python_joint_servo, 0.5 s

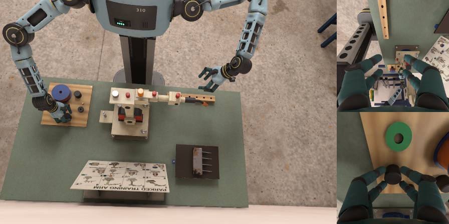R joints 54 58 -102 73 -83 41 9, 409 -356 31, 0 20 -98, -100 -2 0, 28, tips 19 -22 131, 19 22 131, -19 22 131, -19 -21 131. L joints 45 117 -70 127 -52 60 -5, 276 352 320, 0 -50 -86, 100 0 0, 44, tips 18 31 131, 19 -30 131, -19 -31 131, -19 30 131. Torso joints 813. Base. Camera 797 96 1325, -33 9 -94, -5 99 11
right.servo_j([0.944, 1.008, -1.781, 1.281, -1.442, 0.716, 0.149])
right.gripper.move(0.028)
right.move_thumb(0.019, -0.022, 0.131)
right.move_index(0.019, 0.022, 0.131)
right.move_middle(-0.019, 0.022, 0.131)
right.move_ring(-0.019, -0.021, 0.131)
left.servo_j([0.790, 2.049, -1.219, 2.213, -0.906, 1.049, -0.091])
left.gripper.move(0.044)
left.move_thumb(0.018, 0.031, 0.131)
left.move_index(0.019, -0.030, 0.131)
left.move_middle(-0.019, -0.031, 0.131)
left.move_ring(-0.019, 0.030, 0.131)
torso.move(0.813)
base.move(0.000, 0.000, 0.000)

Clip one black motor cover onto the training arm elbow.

right.servo_j([0.935, 0.997, -1.781, 1.265, -1.440, 0.708, 0.145])
right.gripper.move(0.005)
right.move_thumb(0.019, -0.014, 0.130)
right.move_index(0.019, 0.015, 0.130)
right.move_middle(-0.019, 0.014, 0.130)
right.move_ring(-0.019, -0.013, 0.130)
left.gripper.move(0.045)
left.move_thumb(0.018, 0.030, 0.131)
